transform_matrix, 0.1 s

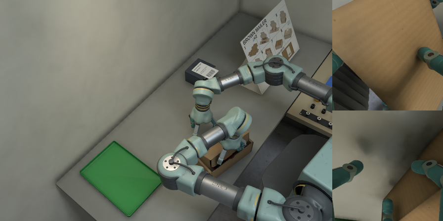R 564 18 51, -5 14 -99, -98 16 7, 81, tips 0 -49 146, 42 24 146, -42 24 146. L 409 44 108, 17 -3 -98, 97 -16 18, 98, tips 0 57 146, 49 -29 147, -49 -28 147. Base. Camera 19 625 1208, 50 -39 -77, -69 -72 -8
right matrix: -0.166 -0.985 -0.050 0.564 -0.978 0.158 0.137 0.018 -0.127 0.071 -0.989 0.051; gripper: 0.081; thumb: 0.000 -0.049 0.146; index: 0.042 0.024 0.146; middle: -0.042 0.024 0.146
left matrix: 0.160 0.971 0.175 0.409 0.987 -0.158 -0.029 0.044 0.000 0.177 -0.984 0.108; gripper: 0.098; thumb: 0.000 0.057 0.146; index: 0.049 -0.029 0.147; middle: -0.049 -0.028 0.147
base: 0.000 0.000 0.000

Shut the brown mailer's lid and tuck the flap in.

right matrix: -0.166 -0.985 -0.050 0.564 -0.978 0.158 0.136 0.018 -0.126 0.072 -0.989 0.051; index: 0.042 0.024 0.147; middle: -0.041 0.024 0.146
left matrix: 0.164 0.974 0.155 0.408 0.986 -0.163 -0.022 0.045 0.003 0.157 -0.988 0.104; gripper: 0.095; thumb: 0.000 0.056 0.147; index: 0.048 -0.026 0.147; middle: -0.049 -0.029 0.147
